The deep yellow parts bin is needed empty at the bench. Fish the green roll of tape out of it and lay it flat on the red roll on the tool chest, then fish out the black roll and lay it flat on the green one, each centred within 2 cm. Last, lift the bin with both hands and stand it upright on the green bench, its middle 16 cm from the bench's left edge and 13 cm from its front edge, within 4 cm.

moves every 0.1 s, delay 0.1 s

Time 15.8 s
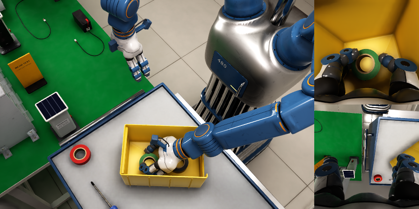C561 R479689394500600500561500421115t500428616i515570617m485570617e523611454 L496729328425566494508517598042t500533614i515479613m484458618e596643339

L506461500i500502500m503526492
L508453500m504527492
L509450500500499500500
L508452501500498500500t500488496m505526493
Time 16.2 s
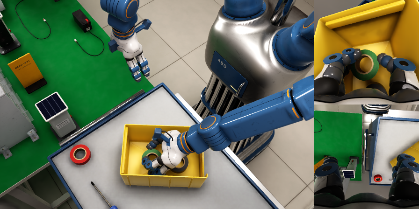C561 R479689394500600500561500421115t500428616i515570617m485570617e523611454 L499711328425566494507517598040t500532614i515482612m482457618e601628346

L505461501500498501500
L499471502500498501500t500489497i500499501
L488480504500498501500m505525493
L476486507500497501500i500498501
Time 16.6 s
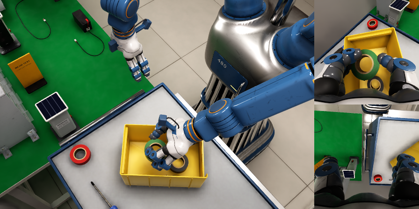C561 R480689394500600500561500421115t500428616i515570617m485570617e523611454 L500696329425565491504517598040t500533615i515482613m483458618e602619353

L464493510499496500500t500489496m505523493
L455497513499495501500m504523494
L452501514500495501500t500489497
L454504513500495501500
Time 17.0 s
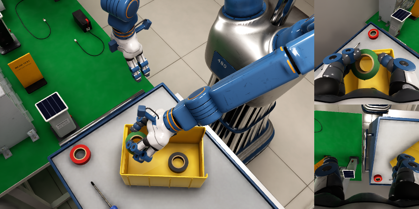C561 R479689394500600500561500421115t500428616i515570617m485570617e523611454 L483693333425564487498518598041t500533615i515480613m484458618e585620362

L459507512499496501500i500499500
L464509511499496502500
L471509509
L478509507499497501500
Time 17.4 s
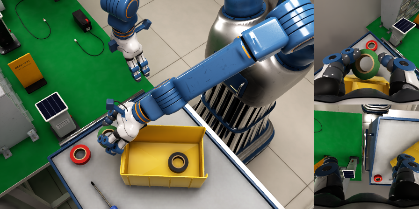C561 R479689394500600500561500421115t500428616i515570617m485570617e523611454 L465697338424563482492518598042t500534615i515480614m484458618e570627371

L489505504
L497501502t500489496m504522494
hold
hold
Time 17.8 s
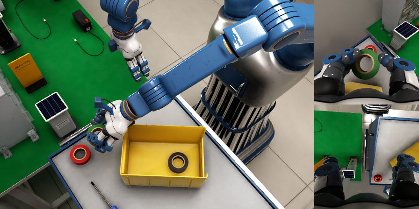C561 R479689394500600500561500421115t500428616i515570617m485570617e523611454 L461699339424562480490519598042t500534615i515479614m484458618e566629374

L498509502501493498500
L494517504502486496500
L485521503501487497500t500488496i500501500m504523493
L476524497500492498500
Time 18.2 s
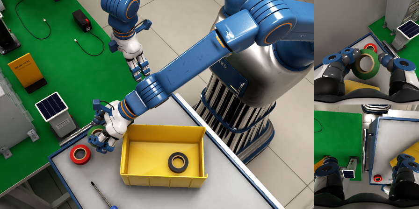C561 R479689394500600500561500421115t500428616i515570617m485570617e523611454 L459704340430565472478517596042t500534615i515479614m484458618e557634385

L470529491
L467530489
L472529492
L480527496
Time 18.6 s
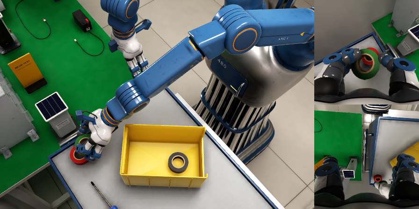C561 R479689394500600500561500421115t500428616i515570617m485570617e523611454 L445716336432567469474517595042t500534615i515480614m485458618e548659386

L491522498
L498517499
L499508499
hold
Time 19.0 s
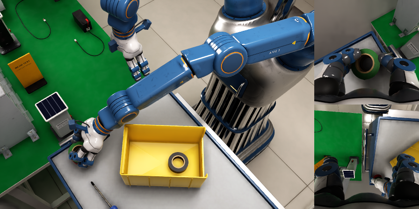C561 R479689394500600500561500421115t500428616i515570617m485570617e523611454 L442725335432567469474517595042t500534615i515480614m485458618e547672384

hold
hold
Lt500492498i500499500m502517496
Lt500497499i500499500m501506499
Lt500501500m500499500
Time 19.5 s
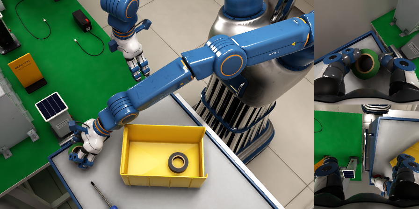C561 R479689394500600500561500421115t500428616i515570617m485570617e523611454 L441725335432566469474517595042t500534615i515480614m485458618e547672383

Lt500501500i500499500m500499500
Lt500502500i500498500m500499500
Lt500502500i500497500m500498500
Lt500506500i500491502m500495500
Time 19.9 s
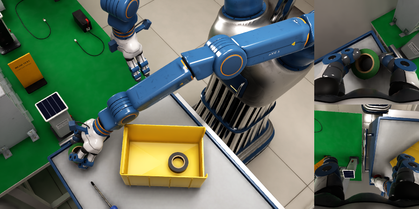C561 R479689394500600500561500421115t500428616i515570617m485570617e523611454 L441725335432566469474517595046t500536615i515479613m485456618e547672383

Lt500510500i500481503m500491499
Li500481503m500494499
Lt500506500i500484502m500498499
Li500490501m500502500
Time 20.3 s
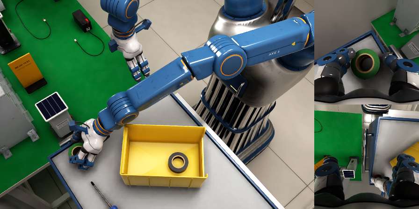C561 R479689394500600500561500421115t500428616i515570617m485570617e523611454 L441725335432566469474517595065t500545616i515464616m485450617e547672383

Lm500504500
L501497501m500505500
L501485501i500498500
L500471500
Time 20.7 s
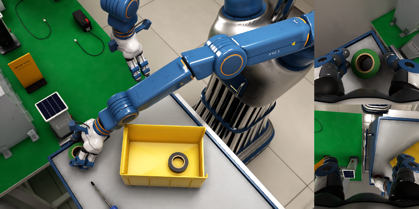C561 R479689394500600500561500421115t500428616i515570617m485570617e523611454 L442724335432566469474517595068t500546616i515457617m485453617e547669384

L500459501
L501453501
L501453500501501499500
L502458500501502498500
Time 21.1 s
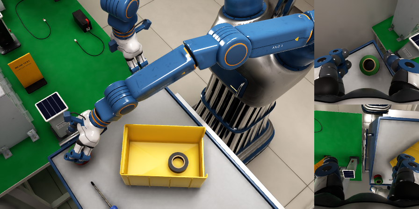C561 R479689394500600500561500421115t500428616i515570617m485570617e523611454 L442706335432566469474517595068t500546615i515456617m485455617e548659384

L508468498500503498500
L516476498500503498500
L528486497501503498500
L538494497501504498500
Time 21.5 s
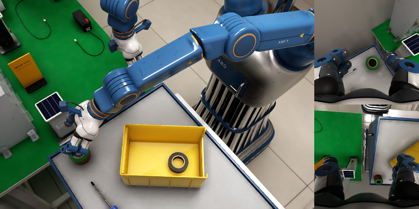C561 R479689394500600500561500421115t500428616i515570617m485570617e523611454 L446693334433569473479517596068t500546615i515456617m485455617e553643384

L544499496501504497500
L549501496501505497500
L552503496501505497500
L552503495501505497500
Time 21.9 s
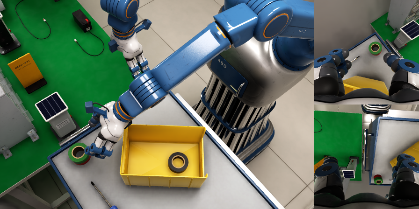C561 R479689394500600500561500421115t500428616i515570617m485570617e523611454 L466693333433571478486517598068t500546615i515456617m485455617e568623379

L552503495501505496500
L552502495501505496500
L552502494501505496500
L553503494502505496500
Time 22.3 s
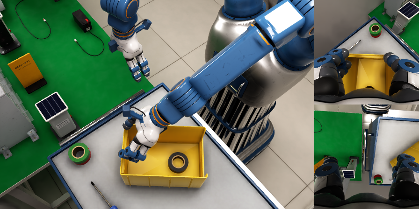C561 R479689394500600500561500421115t500428616i515570617m485570617e523611454 L489694331435574484494517598068t500546615i515456617m485455617e585613371

L553503494502505497500
L552503494501504497500
L549503494501504496500
L544503495501504497500
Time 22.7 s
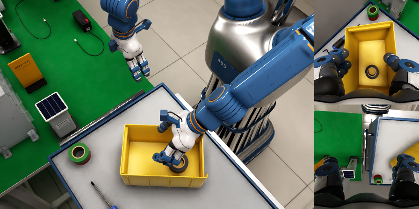C561 R480689394500600500561500421115t500428616i515570617m485570617e523611454 L512695329437577489502516599068t500546615i515456617m485455617e603608365

L537502495501504497500
L530502496501503498500
L520502498
L508500499501500499500
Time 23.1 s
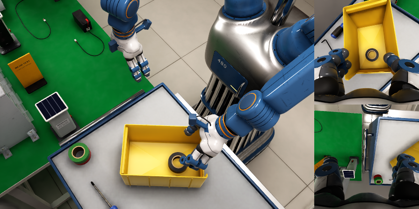C561 R479689394500600500561500421115t500428616i515570617m485570617e523611454 L527695327439579493507515599068t500546615i515456617m485455617e613606364

hold
hold
hold
L501500500
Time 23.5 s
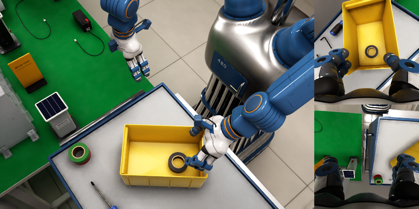C561 R479689394500600500561500421115t500428616i515570617m485570617e523611454 L527695327440580493507514599068t500546615i515456617m485455617e612606364

L500503500t500497500i500503500m500503500
L496513500i500502500
L491525500500501500500t500490499i500508499m500508499
L488535500t500498500i500501500m500501500
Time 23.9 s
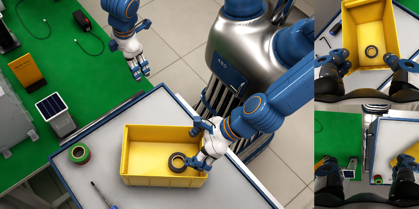C561 R480689394500600500561500421115t500428616i515570617m485570617e523611454 L526699327440580494508514599064t500544616i515457617m485457617e610609361

L486541501t500493499i500506499m500506499
L487541501t500502501i500499501m500499501
L489538500499500501500
L492533500
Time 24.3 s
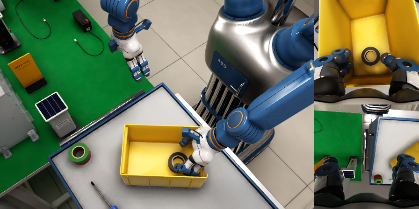C561 R479689394500600500561500421115t500428616i515570617m485570617e523611454 L520717327440580494508514599056t500540615i515461617m485460617e603621350

L495527500m500499500
L497521501
L498515501
L499507500
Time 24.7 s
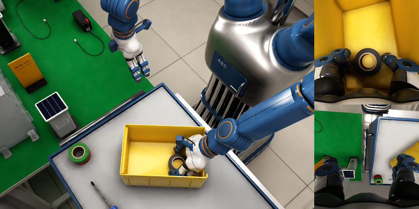C561 R479689394500600500561500421115t500428616i515570617m485570617e523611454 L518728327439579494508514599060t500542616i515459618m485459618e601629345

Lt500501500
hold
hold
L501503500499500499500t500497500i500504500m500503500
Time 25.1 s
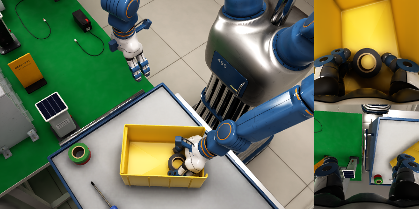C561 R480689394500600500561500421115t500428616i515570617m485570617e523611454 L518729327439579494508513599060t500542616i515459618m485459617e602629345

Lt500495500i500505500m500509500
Li500505500m500505500
Lt500500501i500506500m500500499
Li500506500m500499500
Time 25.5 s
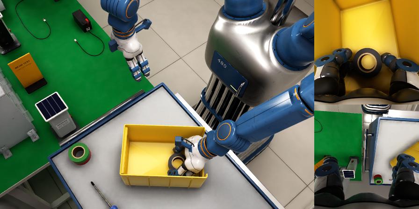C561 R480689394500600500561500421115t500428616i515570617m485570617e523611454 L518729328439579495508513599055t500540616i515463618m485461618e601629345

Lt500495499i500503499m500505499
Lt500488496i500508497m500512497
Lt500480493i500513495m500518495
L501500499t500480493i500513495m500519495
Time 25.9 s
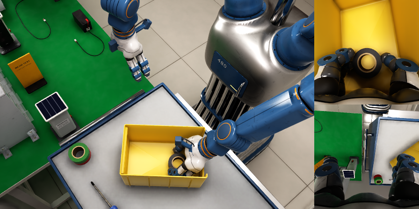C561 R479689394500600500561500421115t500428616i515570617m485570617e523611454 L518729328439579494508513599050t500538615i515470616m485461617e601629345

L503487499m500521494
L505471500i500506498m501523493
L507458501t500485495m504526493
L509452501m505526492
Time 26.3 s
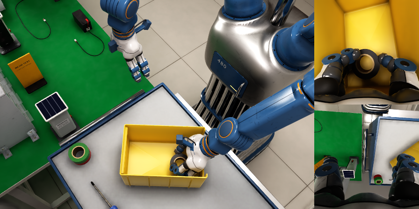C561 R479689394500600500561500421115t500428616i515570617m485570617e523611454 L519721327440579494508514599041t500533614i515480612m481459618e603620351

L509450500500499501500
L508453500
L503462500500499502500t500487496i500500501m506525493
L495472501500498502500
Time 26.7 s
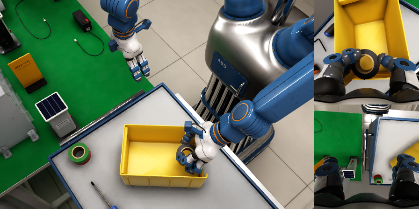C561 R479689394500600500561500421115t500428616i515570617m485570617e523611454 L523700327438578493507515599040t500533614i515482612m482459618e609608362

L482483503500498502500t500488496i500499501
L468489506499498503500m505524493
L457495507499497503500t500488496
L452498508500497503500t500489497i500498501
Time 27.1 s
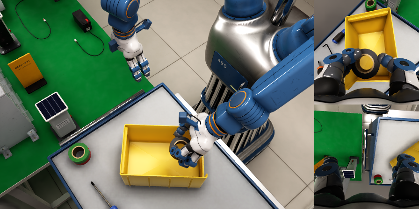C561 R479689394500600500561500421115t500428616i515570617m485570617e523611454 L513693329436576490503515599041t500533615i515481613m483459618e601608365

L450500509500497504500m505523494
L450500509499496504500
L449500509499496504500
L449500509499496505500
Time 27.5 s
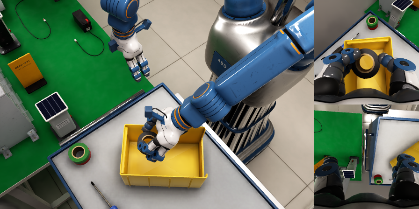C561 R479689394500600500561500421115t500428616i515570617m485570617e523611454 L490693332433573487497516599042t500534615i515480614m484459618e584614370

L450503509499496505500
L452506508500497504500
L456508508500497504500
L461509506499497504500
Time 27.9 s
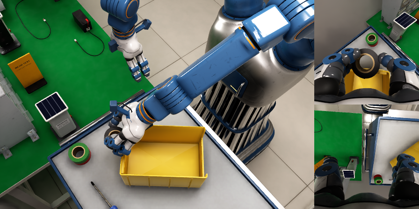C561 R479689394500600500561500421115t500428616i515570617m485570617e523611454 L468695336429569483492515598042t500534615i515479614m484459618e568625376

L469508505499498503500
L477506504500498502500
L488503502
hold
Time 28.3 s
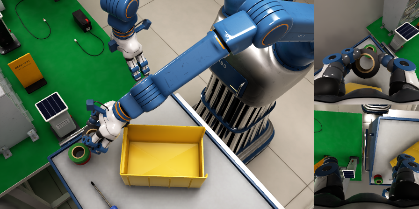C561 R479689394500600500561500421115t500428616i515570617m485570617e523611454 L456698338427566481488515598042t500534615i515479614m484459618e560634380

Lt500489497i500499500m505521494
hold
L499502500
L490511498
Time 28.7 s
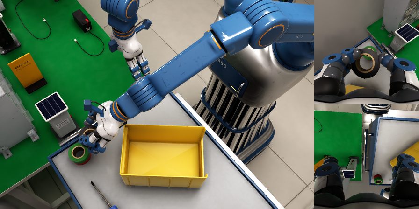C561 R479689394500600500561500421115t500428616i515570617m485570617e523611454 L456698338427566480488515598043t500534615i515479614m485459618e560634379

L481520496
L475527494500501500500t500488496m503522494
L474530494
L482530496
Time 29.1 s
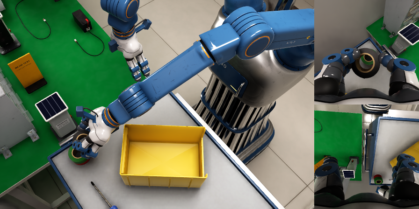C561 R479689394500600500561500421115t500428616i515570617m485570617e523611454 L447708336427566481488515598043t500534615i515479614m486459618e552653379

L490526499
L496519499
L499513500500500500500
L500506500
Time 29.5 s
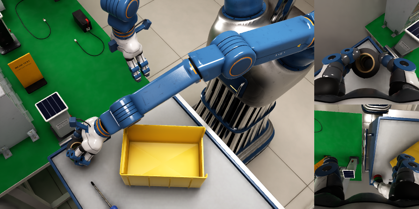C561 R479689394500600500561500421115t500428616i515570617m485570617e523611454 L442719335427566481489515598043t500534615i515479614m486459618e550665378

hold
hold
R501500500t500502500i500497500m500497500 Lt500491498i500501500m501516497
R502500498500501501500t500509500i500491500m500491500 Lt500497499i500501500m500505499
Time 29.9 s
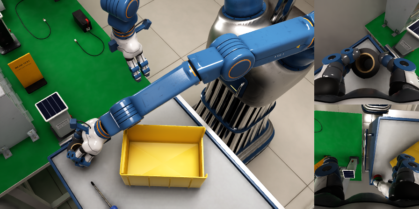C561 R479689394500600500561500421115t500428616i515570617m485570617e523611454 L442720335427566481489515598043t500534615i515479614m486459618e550665378

R505500494499502501500t500512500i500488500m500488500 Lt500501500i500499500m500499500
R508501490498504502500t500511499i500489499m500489499 Lt500502500i500498500
R511501486498506503500t500510499i500490499m500490499 Lt500502500i500497500m501499500
R513501484497506504500t500511500i500489500m500489500 Lt500502500i500496500m501498500
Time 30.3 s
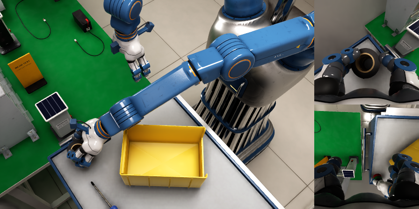C561 R482689391498600498557500418095t500440616i515558618m485558618e525611452 L442720335428566481489515598046t500536616i515478614m485457618e550665378

R514502482497507504500t500512500i500488500m500488500 Lt500506500i500490502m500494500
R514502484497507504500t500512500i500488500m500488500 Lt500510500i500482503m500491499
R509501490t500511500i500488500m500488500 Lt500508500i500482503m499494499
Rt500512500i500488500m500488500 Li500486502m499499499e502500495
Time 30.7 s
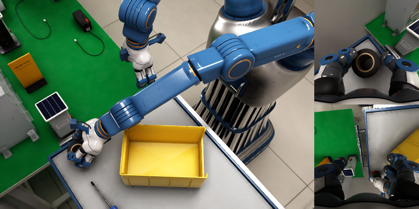C561 R488690384492599495549500413071t500452616i515546617m485546617e529609450 L442720335427566481489515598060t500543616i515468616m486452618e550665378

R501500500500501500500t500512500i500488500m500488500 Li500491501m499503500
R505501494499503501500t500512500i500488500m500488500 L500487500m500504500
R511501486498505503500t500502499i500498499m500498499 L500471500m500504500
R515502482497507504500t500508497i500493498m500493498 L501458501
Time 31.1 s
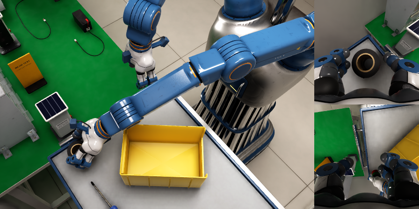C561 R489690382490599494546499411046t500465616i515534618m485534618e530609448 L442716335427566481488515598068t500546616i515457617m485453617e551662377

R516502481497508505500t500504500i500496500m500496500 L501451501
R515502482497507505500t500505499i500496499m500496499 L504454499501501498500
R514502482497507504500t500510497i500491498m500491498 L508464497503502496500
R514502482497507504500t500501501i500498501m500498501 L521479491504502495500
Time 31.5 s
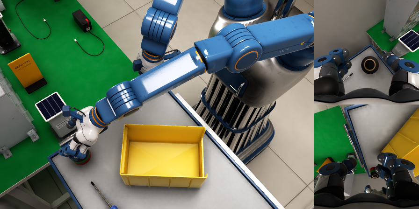C561 R496691373482598491536498407038t500470615i515530617m485530617e536609443 L443697335428568483490514598068t500546616i515456617m485455617e552654377

R514502481497507504500t500504499i500497499m500497499 L537492486504503493500e523458484
R515502482497507504500t500497502i500502501m500502501 L547497485505504493500
R515502482497507504500 L551500484506504492500
R515502481497508504500 L552502483506504492500
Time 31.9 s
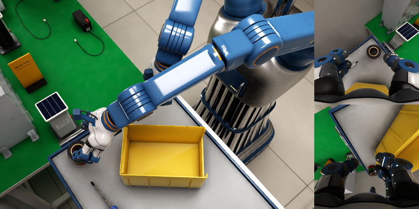C561 R502693365476596489526496404032t500472615i515527616m485527616e541610437 L460693329435575491496508600068t500546616i515456617m485455617e564637369

R514502481497508505500i500501501m500501501 L551502482506504492500
R514501482497507505500 L552502481505504491500
R515502482497507504500 L552502482505504491500
R514502483497506504500 L551502482506504492500
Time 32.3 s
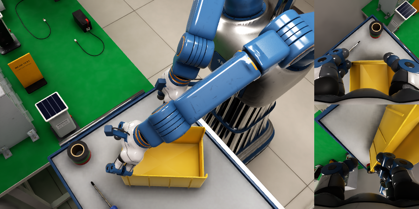C561 R508694357468594488515493401035t500471616i515528617m485528617e549612430 L483694321444583501502500600068t500546616i515456617m485455617e576628362

R512502485497506504500 L551503482506504492500
R511501486497506503500 L549503482505503492500
R510501487498505503500 L544502484505503492500
R508501490498504502500 L537502487504503493500
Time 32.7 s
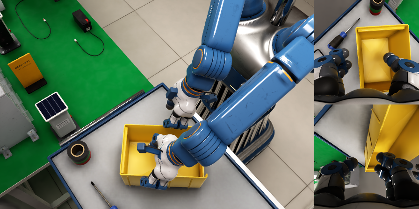C561 R514695350462592488506489401035t500471616i515528618m485528618e554614424 L504695313454588510507492599068t500546616i515456617m485455617e586625356

R507501491498503502500 L529502489503502495500
R504501495 L518501493502501497500
R502500498 L507500498
R500499500500501500500
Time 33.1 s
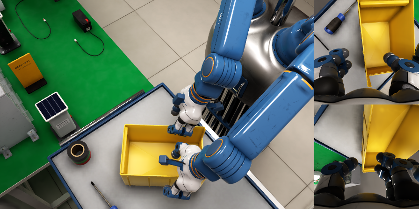C561 R516695347459591487503488401035t500471616i515528618m485528618e557616422 L515695310460590515509487599068t500546616i515456617m485455617e589625354

hold
hold
hold
R498511501t500504500i500496500m500496500 L498510500t500496500i500504500m500504500
